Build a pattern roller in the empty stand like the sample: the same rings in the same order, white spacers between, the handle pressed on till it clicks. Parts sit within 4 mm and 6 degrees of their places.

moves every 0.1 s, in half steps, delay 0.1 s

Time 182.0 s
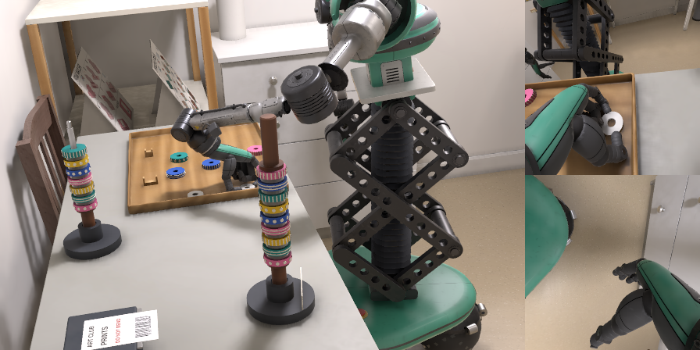C525 R567737780569570481442568545096t515488623i521606624m504606625r487607622l472604602e545609812 L475678616520593470417500445019t519477606i518431607m506456568r491460560l479460554e512608583

L504512499
L505500497t498497499m500500497r500499498l500499498
L503478497499496497500
L496460494499488497500
L483452494500478500500t499499499i500504499m500499499r499498499
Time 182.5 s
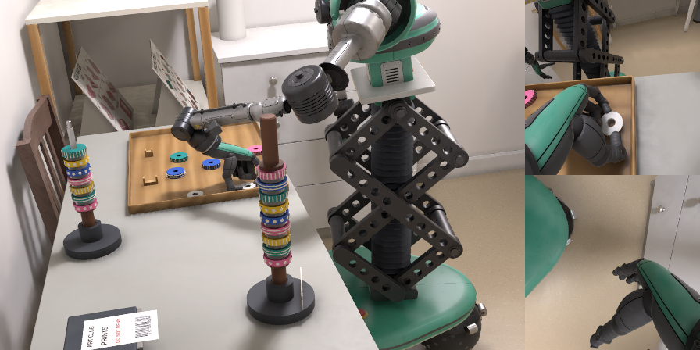C525 R567737780569570481442568545096t515488623i521606624m504606625r487607622l472604602e545609812 L475675615521593470418500443018t517477606i518431608m507456565r491459557l479459552e512608583

L476460490500470500500t500501499i500503499m500500501r499498500l500500501
L473468487500464500500t500501500i500504499m500500502r499499502l500500502
L471474486500462500500m500501503l500501502
L471474486500460500500t500499500r500501502
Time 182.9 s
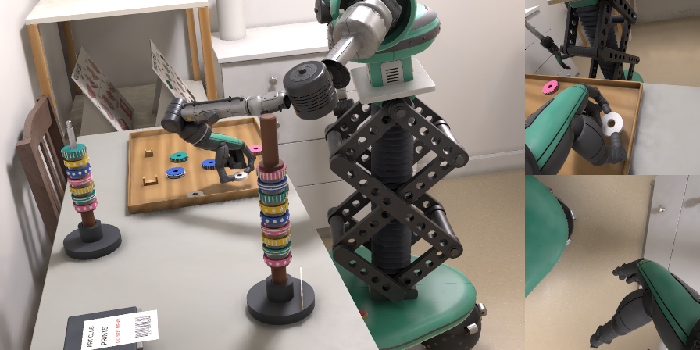C525 R567737780569570481442568545096t515488623i521606624m504606625r487607622l472604602e545609812 L471668614527593475432500427019t517478606i517431607m506456566r490458558l478459553e513605581

L470474488500460500500
L471474486500460500500
L471474486499460502500
L471474486499460502500
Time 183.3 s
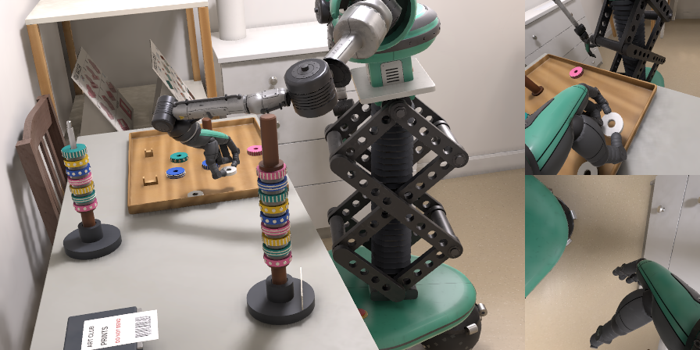C525 R567737780569570481442568545096t515488623i521606624m504606625r487607622l472604602e545609812 L465663611533593484455500411019t517478607i517432607m506456567r490459559l478460554e513604580

L471474486500460500500
L471474486502460501500e506484489
L471476486500460500500
L471476486500460500500
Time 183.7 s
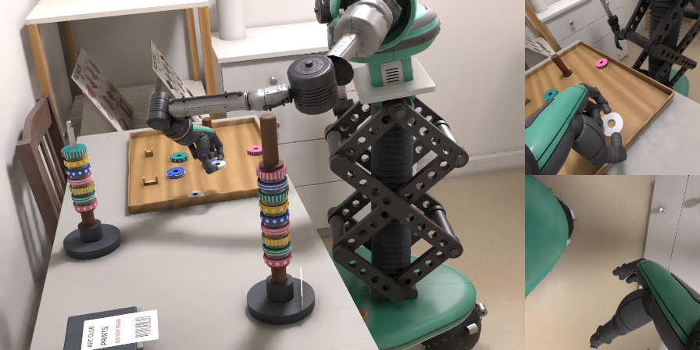C525 R567737780569570481442568545096t515488623i521606624m504606625r487607622l472604602e545609812 L459657609536593493482500402019t517478607i517432607m506456567r490459559l478460554e514602578

L473474487500460500500
L473474485499460502500
L473474487499462502500
L473474487500462500500
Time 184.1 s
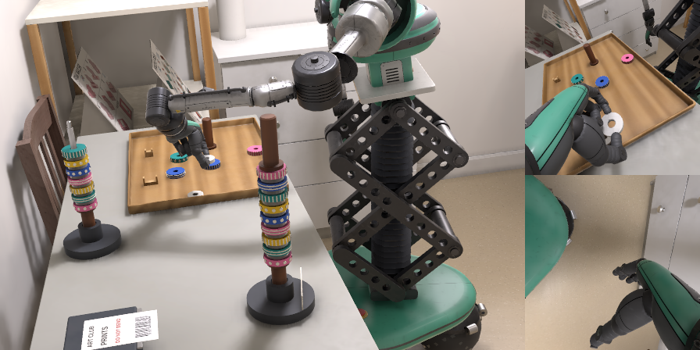C525 R567737780569570481442568545096t515488623i521606624m504606625r487607622l472604602e545609812 L453652607536593503510499401019t517478607i517432607m506456567r490459559l478460554e516599576

L473474487500460500500
L473476487500460500500
L473476487502460501500
L473474487502460501500
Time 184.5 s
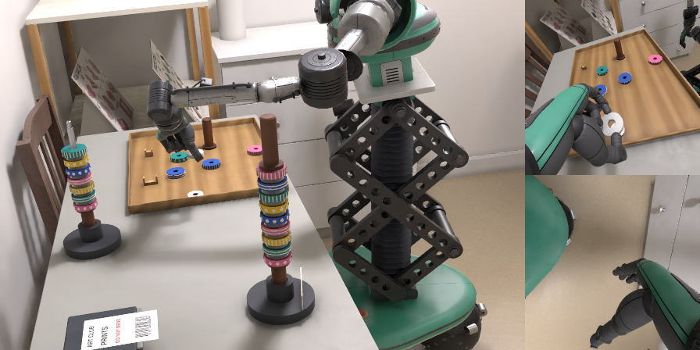C525 R567737780569570481442568545096t515488623i521606624m504606625r487607622l472604602e545609812 L447647604534593513537499407019t517478607i517432607m506456567r490459559l478460554e519597574

L473474485499460502500
L473474487499460502500
L475474488500460500500
L475474488500460500500
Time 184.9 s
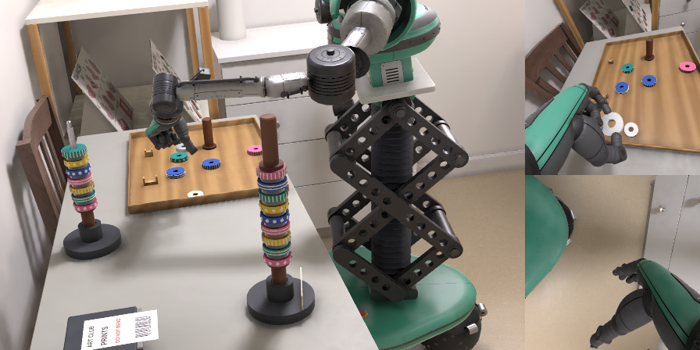C525 R567737780569570481442568545096t515488623i521606624m504606625r487607622l472604602e545609812 L441642602529593522562500421019t517478607i517432607m506456567r490459559l478460554e523595571

L473474487500460500500e519478487
L473476487500460500500
L473474487499460502500
L475474488499460502500
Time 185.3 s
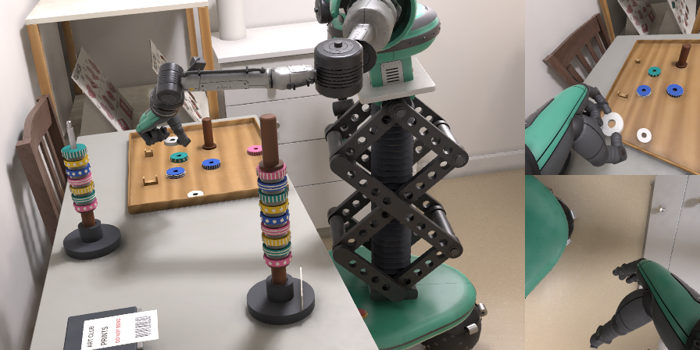C525 R567737780569570481442568545096t515488623i521606624m504606625r487607622l472604602e545609812 L435637600522593529581499442019t517478607i517432607m506456567r490459559l478460554e526591569

L475474488500460500500
L475474486500460500500
L475474486500460500500
L478474484499460502500
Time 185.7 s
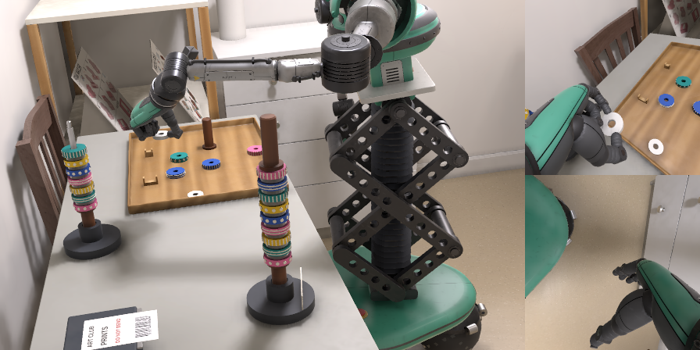C525 R567737780569570481442568545096t515488623i521606624m504606625r487607622l472604602e545609812 L430632597513593534594499467019t517478607i517432607m506456567r490459559l478460554e529589567

L478474484499460502500
L478474482500460500500
L479474481500460500500
L482476479500460500500
